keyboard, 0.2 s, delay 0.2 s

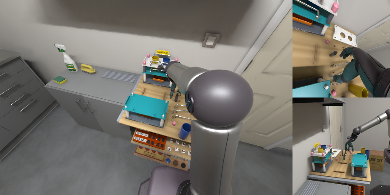R 187 533 504, -6 99 -14, 74 14 66, 73, tips 15 3 125, 24 91 126, 6 91 125, -10 40 66, -22 39 59. Base. Camera 1517, 0 75 66, 100 0 0

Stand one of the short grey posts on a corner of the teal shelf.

> d8 f4 w13 i3 q8 l1
